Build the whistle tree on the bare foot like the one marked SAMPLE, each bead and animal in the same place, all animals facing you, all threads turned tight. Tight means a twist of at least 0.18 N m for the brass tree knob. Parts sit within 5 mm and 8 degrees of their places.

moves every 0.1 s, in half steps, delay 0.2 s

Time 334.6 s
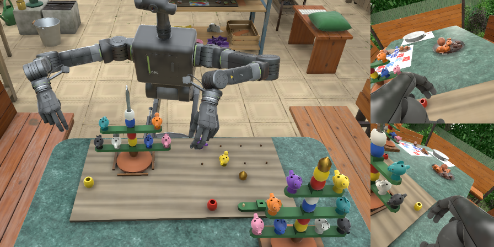C539 R391706498523597491538483409045t515517624i524576625m506577625r490540566l478539560e351692594 L516698467460590484482510598048t515485624i523422625m506422625r490460566l478461559e590671551

L593550460494506499500
L593550460494506499500
L593548460494506499500
L596550461494504499500
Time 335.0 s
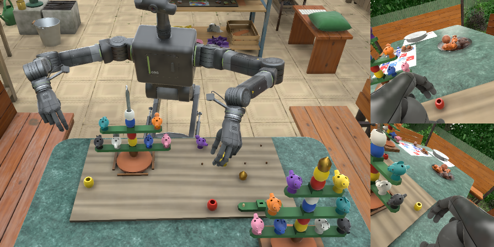C539 R391706498523597491538483409045t515517624i524576625m506577625r490540566l478539560e351692594 L536709458460590483486513598048t515485624i523422625m506422625r490460566l478461559e596677556

L595550464495504496500
L596548465495506496500e498526497
L596548465493506497500e491528486
L592548466493506497500
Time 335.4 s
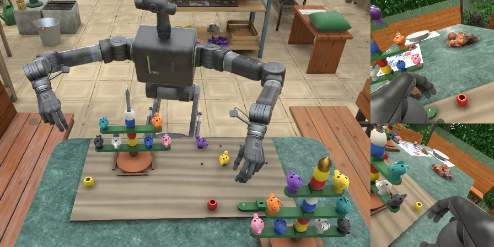C539 R391706498523597491538483409045t515517624i524576625m506577625r490540566l478539560e351692594 L555719449461590481490516598048t515485624i523422625m506422625r490460566l478461559e598684557

L581544471496506498500
L565534476496504498500
L543522485496502498500
L521508496
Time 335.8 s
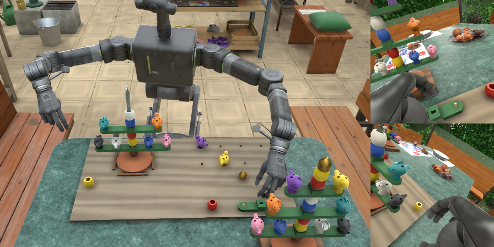C539 R391706498522597491538483409045t515517624i524576625m506577625r490540566l478539560e351692594 L574730442461590480495519598048t515485624i523422625m506422625r490460566l478461559e596691554

hold
hold
hold
hold
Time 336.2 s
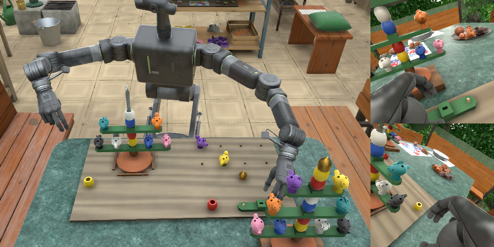C539 R391706498522597491538483409045t515517624i524576625m506577625r490540566l478539560e351692594 L580733440462590479496521598048t515485624i523422625m506422625r490460566l478461559e593694552

hold
L497496502
L496496500
hold
hold
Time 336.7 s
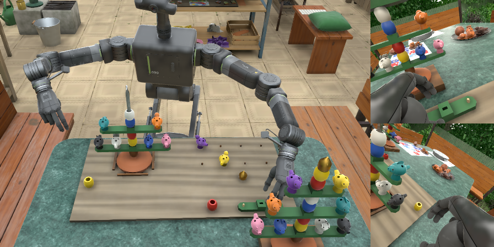C539 R391706498523597491538483409045t515517624i524576625m506577625r490540566l478539560e351692594 L580733440462590479496521598048t515485624i523422625m506422625r490460566l478461559e593694552

hold
L494512499t500498500i500503500m500503500
L488526496t500495500i500502500
L483534496t500498500m500502500
L485532495t500494499i500503499m500503499r500500499
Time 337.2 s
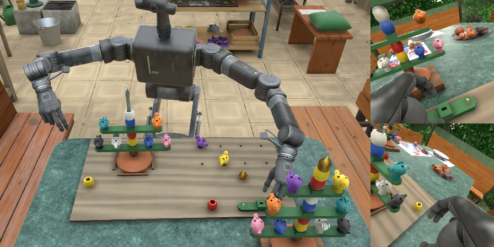C539 R391706498523597491538483409045t515517624i524576625m506577625r490540566l478539560e351692594 L579735439462590479496521598046t515484624i523423625m506423625r490460566l478461559e593694551

L485528495t500499500i500502500m500503500r500499500
L488524496t500494500i500507500m500508500r500499500
L493512500t500490500i500511500m500511500r500500501
Lt500496500i500502500m500502500
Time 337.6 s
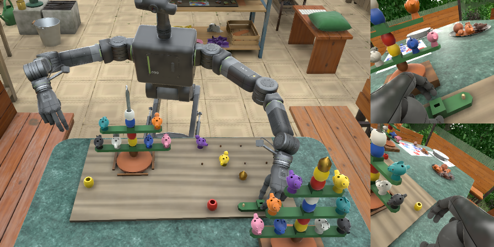C539 R391706498523597491538483409045t515517624i524576625m506577625r490540566l478539560e351692594 L576741438462590479496521598038t515479624i523426625m506427625r490460566l478461559e591697549

Lt501486497i499505499m500505498r500500498l501500498
L499494503t502476492i499510497m499509495r500500497
L498474501t502474491i499513496m499512495l501500497
L493448504t502474491i499515496m499514495r500500497
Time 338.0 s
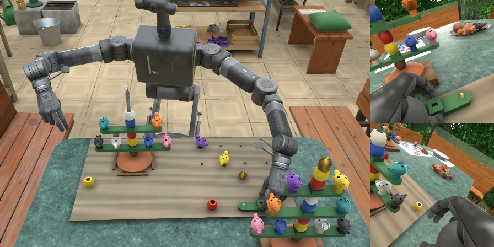C539 R391706498523597491538483409045t515517624i524576625m506577625r490540566l478539560e351692594 L576743438462590479496521598029t516474624i523430625m506431625r490460565l479461558e590698549

L470434516r500500497l500500498e520460513
L445434532r500500497l500500498e531454527
L425438542r500500497l500500498e531454530
L417442545e523458526
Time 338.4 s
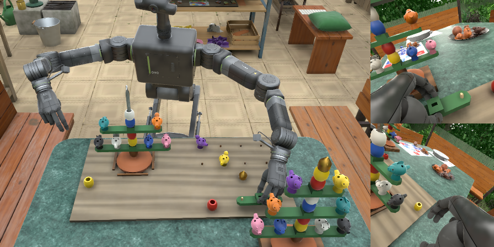C539 R391706498523597491538483409045t515517624i524576625m506577625r490540566l478539560e351692594 L572733439462590479496521598027t515474624i524431625m506432625r490460562l479460556e592694550

L413442545r500499497l500499498
L413440543501502502500
L414434540
L416432536t503473491r500499498l500499498
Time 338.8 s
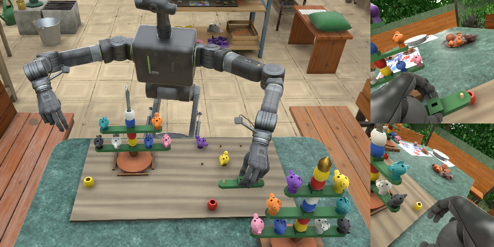C539 R391706498523597491538483409045t515517624i524576625m506577625r490540566l478539560e351692594 L555722448462590479496521598027t515474624i524432625m506433625r490459559l479460553e598685556

L418430535
L417428533e484464489
L418426530m500512496r499499499e476458484
L419426529
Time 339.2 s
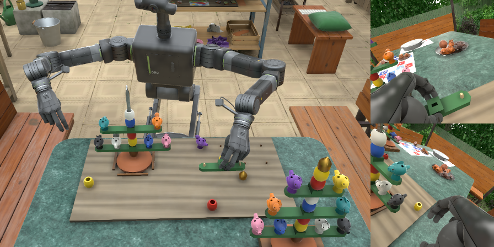C539 R391706498523597491538483409045t515517624i524576625m506577625r490540566l478539560e351692594 L540710454462590479496521598027t515474624i524432625m506433625r490458557l478459551e597679557

L419422529
L422428530
L420424527
L420424527e455452481
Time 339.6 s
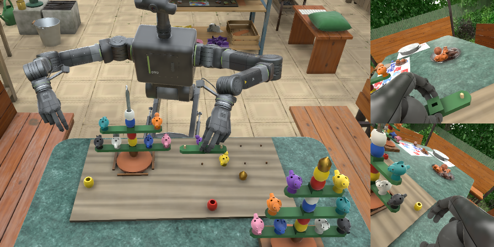C539 R391706498523597491538483409045t515517624i524576625m506577625r490540566l478539560e351692594 L521693461461590479496521598027t515474624i524432625m506433625r490458556l478459551e592671553

L421424528
L423424532
L424428533
L421428536
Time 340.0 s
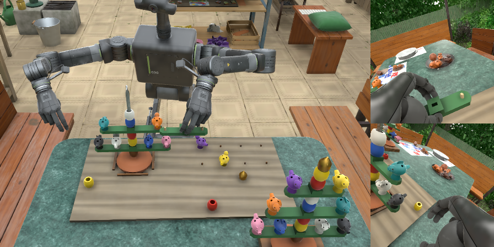C539 R390706498523597491538483409045t515517624i524576625m506577625r490540566l478539560e351692594 L504678466462590479496521598027t515474624i524432625m506433625r490458556l478459551e583662549

L422430537e441452492
L421432543e437448497
L424436548e439452501
L423438551e437456502
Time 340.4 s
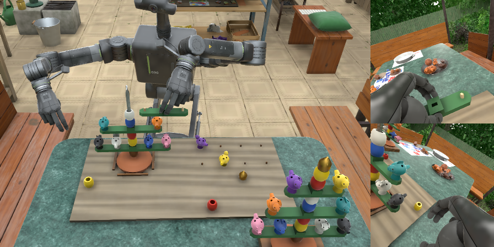C539 R390706498523597491538483409045t515517624i524576625m506577625r490540566l478539560e351692594 L487664473461590480496521598027t515474624i524432625m506433625r490458556l478459551e572652546

L425442554e438456506
L430450558500502500500
L443460552
L459472540
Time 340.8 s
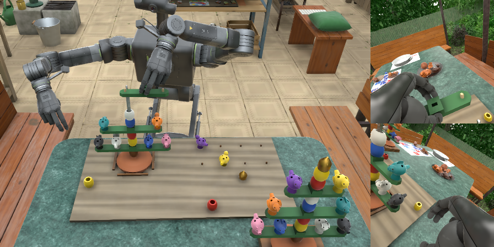C539 R390706498523597491538483409045t515517624i524576625m506577625r490540566l478539560e351692594 L471652484462590480496521598027t515474624i524432625m506433625r490458556l478459551e559642547

L479484523
L495494510
hold
hold
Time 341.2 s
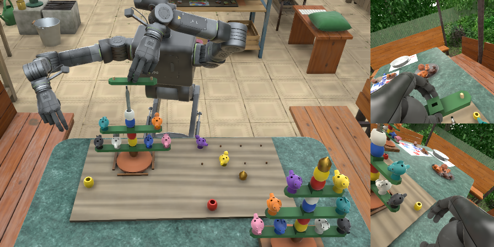C539 R390706498523597491538483409045t515517624i524576625m506577625r490540566l478539560e351692594 L463647490462590480497521598027t515474624i524432625m506433625r490458556l478459551e552638549

hold
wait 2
L506498501
hold
hold
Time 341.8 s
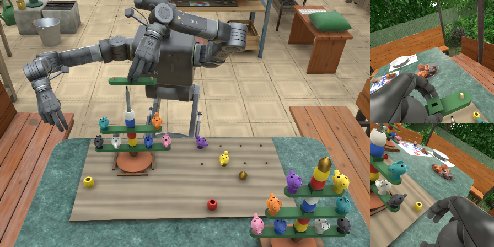C539 R390706498523597491538483409045t515517624i524576625m506577625r490540566l478539560e351692594 L463647490462590480497521598027t515474624i524432625m506433625r490458556l478459551e552638549

L504498502
hold
Lt504473490r500499500
L494502506503498501500
L480506513506498501500
L470510516507500500500
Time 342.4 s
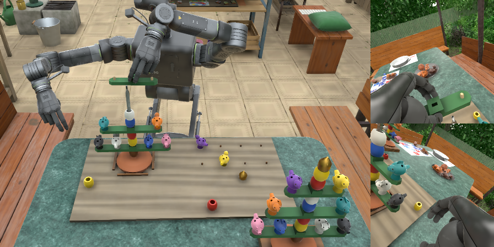C539 R390706498523597491538483409045t515517624i524576625m506577625r490540566l478539560e351692594 L463647490462590480497521598027t515474624i524432625m506433625r490458556l478459551e552638549

L472510515507500500500
L481510512
L493510507
L500512504501500502500
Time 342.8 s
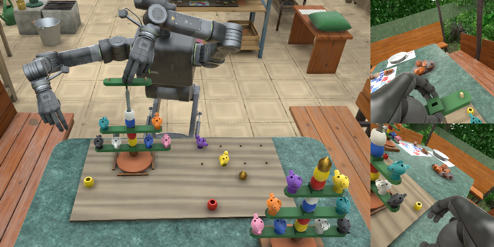C539 R390706498523597491538483409045t515517624i524576625m506577625r490540566l478539560e351692594 L457650493462591484496516599027t516473624i524431625m506432625r490457556l478459551e548638548

L504514502e502500499
L504510502
hold
hold
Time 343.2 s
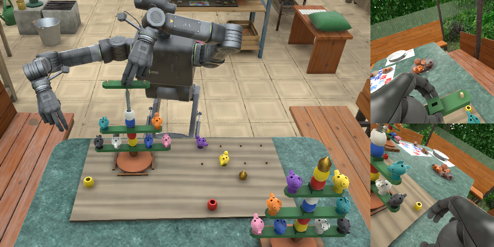C539 R390706498523597491538483409045t515517624i524576625m506577625r490540566l478539560e351692594 L457653494461591485496515599027t516473624i524431625m506432625r490457556l478459551e547638547

hold
L501514502
L501532502
L503542501
L504542502
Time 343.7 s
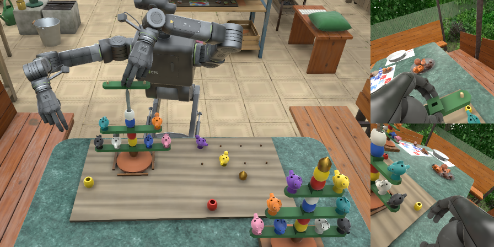C539 R390706498523597491538483409045t515517624i524576625m506577625r490540566l478539560e351692594 L457654494461591485496515599027t516473624i524431625m506432625r490457556l478459551e548638547

L504550502
L504556502
L503562501e507518489
L501558502t502480494i498511497m500509497e505514492
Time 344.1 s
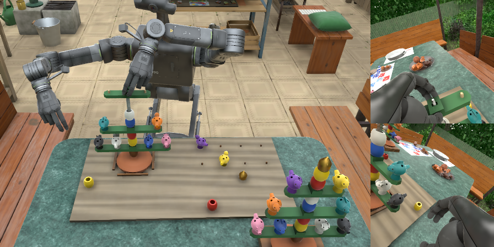C539 R390706498523597491538483409045t515517624i524576625m506577625r490540566l478539560e351692594 L457664494461591485496515599027t516473624i524431625m506432625r490457556l478459551e550642545

L502548503t500493498i499504499m500503499
L504536502t500501500i500499500m500499500
L504516502t500501500i501499500m500499500
L502504503t500501500i500498500m500498500
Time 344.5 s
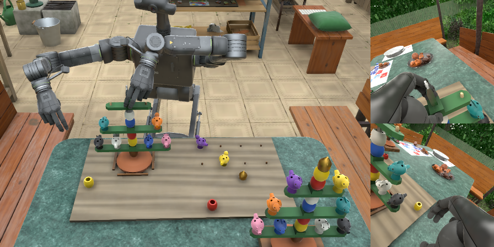C539 R390706498523597491538483409045t515517624i524576625m506577625r490540566l478539560e351692593 L457676493461591485496515599027t516474624i523431625m507432625r490457556l478459551e552645543

Lt500502500i500498500m500498500
Lt500506500i500494500m500494500r500501501l500501501
Lr500500503l501502503
Lt499504500i500497500m500497500r500501504l501502505
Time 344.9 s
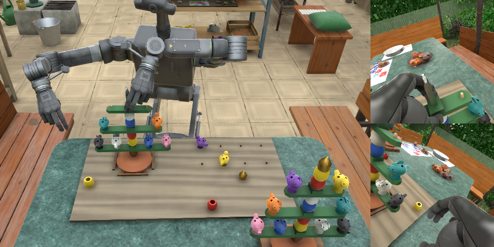C539 R390706498523597491538483409045t515517624i524576625m506577625r490540566l478539560e351692594 L457679494461591485496515599032t516476624i524429625m507430625r490457556l478459551e552646543

L504482502i500501500r500503504
L507456507r500502506
L517442501i500501500l500500502
L532448483500498500500
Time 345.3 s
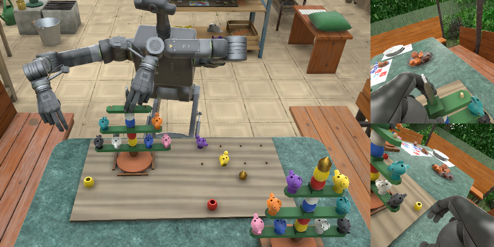C539 R390706498523597491538483409045t515517624i524576625m506577625r490540566l478539560e351692593 L457678494461591485496515599042t515481624i524424625m507425625r490459560l479461555e552646543

L552470458503496501500t500505500i500494500m500494500r500500502l500500502
L570494435504494502500e537518498
L581520426503492505500l500500502e545528496
L585538428503492505500r500500501
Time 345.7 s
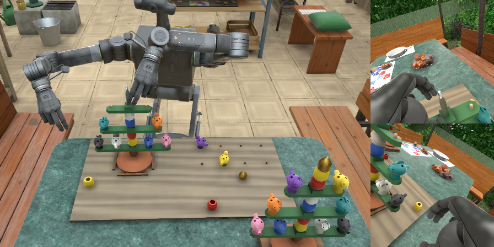C539 R390706498523597491538483409045t515517624i524576625m506577625r490540566l478539560e351692593 L461669491461591485495515599042t515482624i524425625m507425625r490460564l478461557e555645544

L583554441503492505500
L582564451503490505500l501500501
L579572460503490505500
L578580466504490507500e553548505
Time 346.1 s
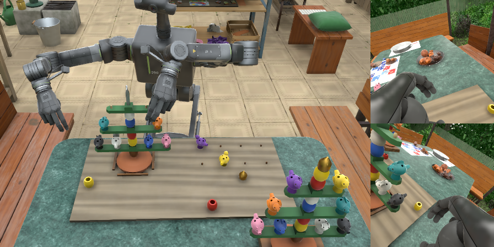C539 R390706498523597491538483409045t515517624i524576625m506577625r490540566l478539560e351692594 L479676475459590485489511599052t515486624i524420625m507419625r490460566l478461559e565652543

L577582468504490507500e548542508
L576580467505490504500
L576578464505492504500
L578576458503492505500
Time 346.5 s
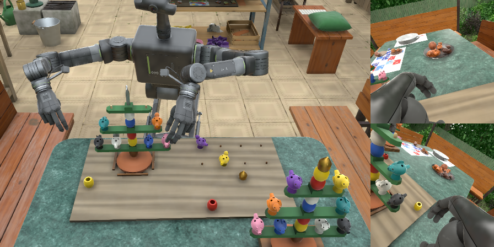C539 R390706498523597491538483409045t515517624i524576625m506577625r490540566l478539560e351693594 L493690468456589485483508598052t515487624i524420625m507419625r490460566l479461560e576662544

L578574456502492503500
L577572454502494503500e519536504
L577568449502494503500
L577566447502494503500
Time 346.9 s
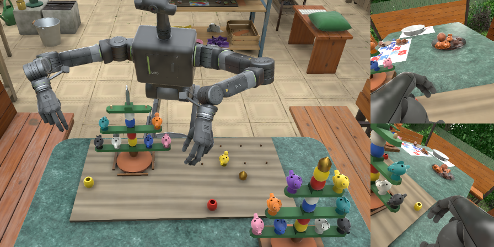C539 R391706498523597491538483409045t515517624i524576625m506577625r490540566l478539560e351692594 L510709459454588485476504597052t515487624i524420625m507419625r490460566l479461560e584672546

L576566448502494503500
L575564446502494503500
L566554451501494502500
L554542462501496502500
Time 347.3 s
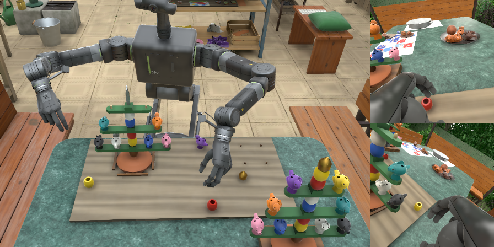C539 R391706498523597491538483409045t515517624i524576625m506577625r490540566l478539560e351692594 L524721449453587485473502596052t515487624i524420625m507419625r490460566l479461560e585680545

L535526476
L515510490500498500500
L503500498
hold
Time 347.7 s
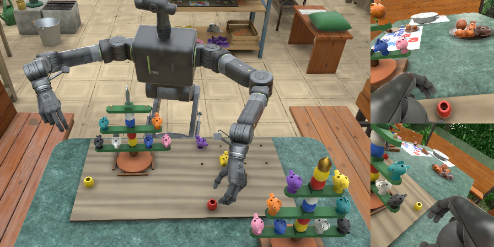C539 R391706498523597491538483409045t515517624i524576625m506577625r490540566l478539560e351692594 L537732439452586485470500595052t515487624i524420625m507419625r490460566l479461560e583686543

hold
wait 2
L499496503
L497496502
hold
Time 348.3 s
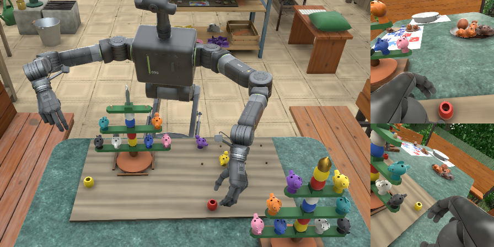C539 R391706498523597491538483409045t515517624i524576625m506577625r490540566l478539560e351692594 L538733438452587485469500595052t515487624i524420625m507419625r490460566l479461560e583686543

hold
hold
L493510500t500498500i500501500m499501500e491500494
L486524497t500491500i499504500m499504500r500500498l500500499e485506491
L482532495t500498500i500501500m500501500r500500499l500500499e481512488
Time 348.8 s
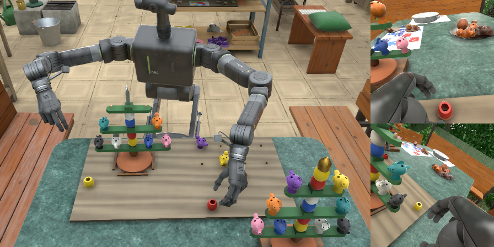C539 R391706498523597491538483409045t515517624i524576625m506577625r490540566l478539560e351692594 L538733438452587485469500595052t515487624i524420625m507419625r490460566l479461560e583686543

L482530495t500492499i500505500m500505499r500500498l500500498
L485530498t500499500i500502500m500502500r500500501l500500501
L486522500t500494500i500507500m500508500l500500501
L491512501t500492501i500511500m500511501
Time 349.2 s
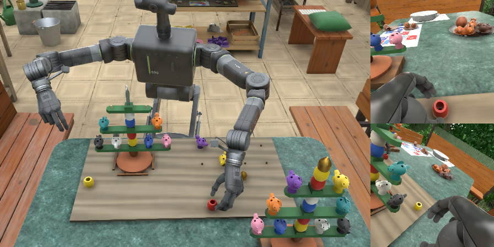C539 R391706498523597491538483409045t515517624i524576625m506577625r490540566l478539560e351692594 L535738437452587485469500595045t515482624i524422625m506422625r490460565l479461559e580688541

Lt500494499i500504499m500503499r500500499l500500499
Lt500502500i500501500m500501500r500499500l501500500
L501496502t500494498i499503499m500503498r500500499
L501474502t501486497i499508499m500509498r500500497l500499498
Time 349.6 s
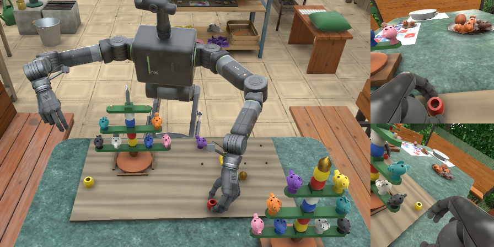C539 R391706498523597491538483409045t515517624i524576625m506577625r490540566l478539560e351692594 L532743437452587485469500595031t515476625i524430626m506430626r490460566l478461560e578690540

L496448505t502478495i499511498m500511497l500500497
L480426517r500500497
L463418531t502480494i499511497r500500497l501499498e507456507
L449416539m499511496l501499498e504452507
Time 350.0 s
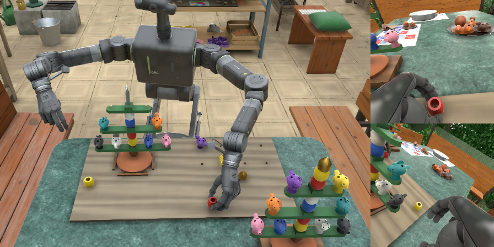C539 R391706498523597491538483409045t515517624i524576625m506577625r490540566l478539560e351692594 L532738437452587485469500595029t515475624i524431625m506431625r490460563l479460557e579688540

L442414543r500500497l501499498e500450507
L440416547r500500497l500500498
L440414547
L441416549500502500500t502480494m500510497r500499498l500500498
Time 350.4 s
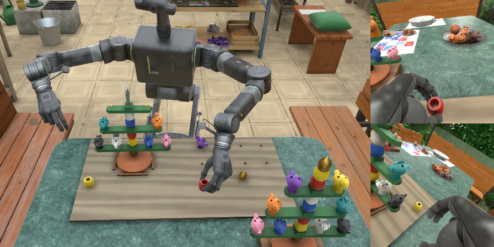C539 R391706498523597491538483409045t515517624i524576625m506577625r490540566l478539560e351692594 L523722444452587484469500595028t515474624i524431625m506432625r490460560l479460555e581678542

L441416549
L442414551e482454502
L444414550r499499499l500499499e475450502
L446414550e477452505
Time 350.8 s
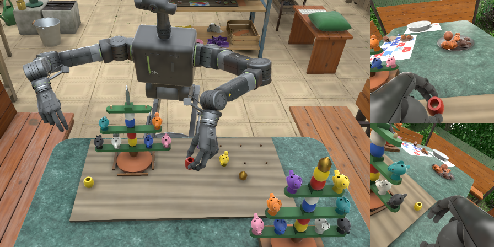C539 R391706498523597491538483409045t515517624i524576625m506577625r490540566l478539560e351692594 L510705453452587484469500595028t515474624i524431625m506432625r490459558l479460553e579670543

L445414551
L448418552r500499499l500499499
L447418555
L447416555
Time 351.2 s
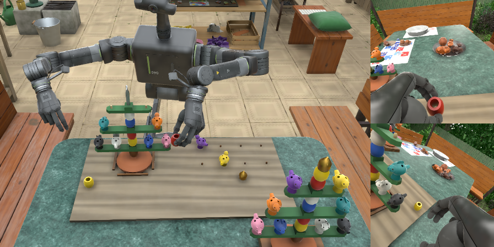C539 R390706498523597491538483409045t515517624i524576625m506577625r490540566l478539560e351692594 L498687463452587484469500595028t515474624i524431625m506432625r490458557l478459552e575660544

L444418554e457450506
L441420553e453446511
L437422554
L432430554
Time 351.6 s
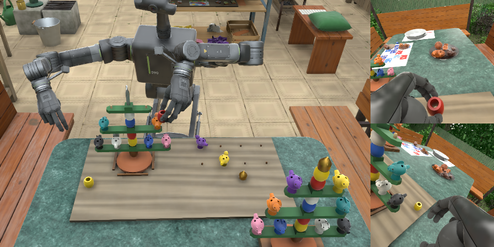C539 R390706498523597491538483409045t515517624i524576625m506577625r490540566l478539560e351692594 L487671474452587485470500595028t515474624i524431625m506432625r490458556l478458551e568650546

L428434555
L424442552500502500500
L423450551e429462514
L432464543
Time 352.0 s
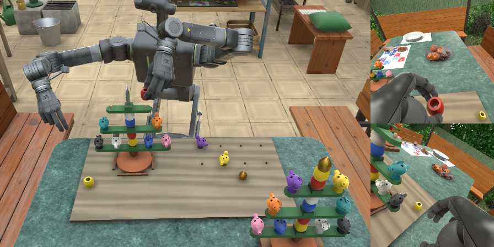C539 R390706498523597491538483409045t515517624i524576625m506577625r490540566l478539560e351692594 L472656485452587485470500595028t515474624i524431625m506432625r490458556l478458551e556641548

L449476532
L475488516
L494494506
hold
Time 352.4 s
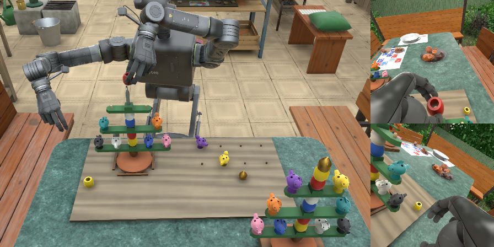C539 R390706498523597491538483409045t515517624i524576625m506577625r490540566l478539560e351692593 L458649493453587485470500596028t515474624i524431625m506432625r490458556l478458551e544635550

hold
hold
hold
hold
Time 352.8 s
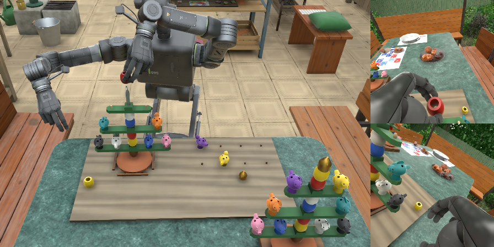C539 R390706498523597491538483409045t515517624i524576625m506577625r490540566l478539560e351692593 L457648494452587485470500596028t515474624i524431625m506432625r490458556l478458551e543634550

L506498501
hold
hold
hold
L501510502503500493500
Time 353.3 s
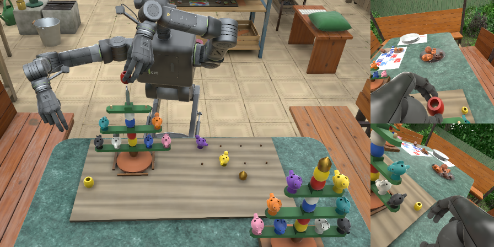C539 R390706498523597491538483409045t515517624i524576625m506577625r490540566l478539560e351692593 L457648494452587485470500596028t515474624i524431625m506432625r490458556l478458551e543634550

L500524500504500488500
L500538500504500491500
L501544502
L504552502
L504554502e511514488
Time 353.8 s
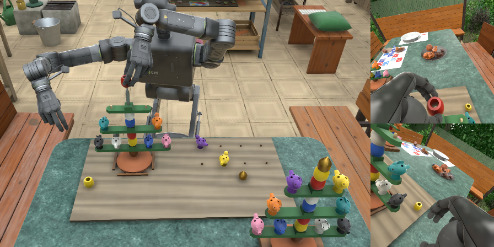C539 R390706498523597491538483409045t515517624i524576625m506577625r490540566l478539560e351692593 L457652494457589487470500596028t515474624i524431625m506432625r490458556l478458551e541635549

L504556502e510512489
L502552503t501485496i498508498m500508497r500499500
L502544503t500495499i499503499m500503499r500499500
L503532501t500501500i500499500m500499500r500501500
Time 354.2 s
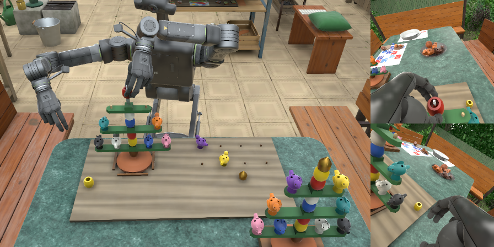C539 R390706498523597491538483409045t515517624i524576625m506577625r490540566l478539560e351692593 L457663493457590487470500595028t515474624i524431625m506432625r490458556l478458551e545638547

L503516501t500501500i501499500r500501500
Lt500501500i501498500m500498500
L502498503t500502500i500497500m500498500
Lt500505500i500494500m500493500r500500501l500501501
